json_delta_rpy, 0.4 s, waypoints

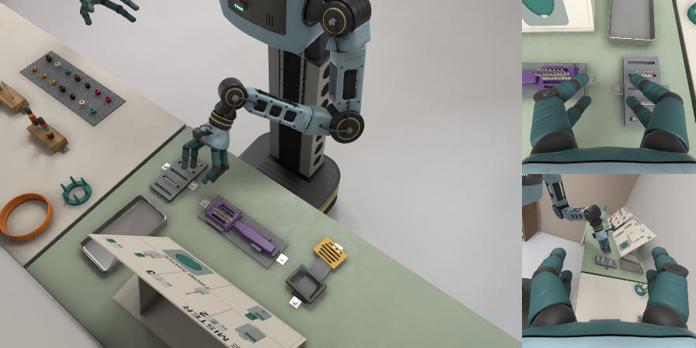R 340 -314 1146, 21 97 -15, 89 -12 43, 112, tips 19 -66 131, 19 66 131, -19 66 131, -19 -66 131. L 479 97 932, 68 0 -73, 0 -100 0, 54, tips 19 35 131, 19 -35 131, -19 -35 131, -19 34 131. Base. Camera 891 668 1920, -42 -37 -83, -63 78 -3

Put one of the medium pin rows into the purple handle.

{"right": {"position": {"x": 0.3, "y": 0.0, "z": -0.1}, "rotation": {"roll": -0.1, "pitch": -0.1, "yaw": 0.0}}, "left": {"position": {"x": -31.3, "y": -72.5, "z": -3.9}, "rotation": {"roll": 0.1, "pitch": 1.9, "yaw": 0.2}, "thumb": {"thumb_x": 0.0, "thumb_y": 0.2, "thumb_z": 0.0}, "index": {"index_x": 0.0, "index_y": -0.3, "index_z": 0.0}, "middle": {"middle_x": 0.0, "middle_y": -0.3, "middle_z": 0.0}, "ring": {"ring_x": 0.0, "ring_y": 0.3, "ring_z": 0.0}}, "base": {"forward": 0.0, "left": -0.1, "turn_left": 0.0}}
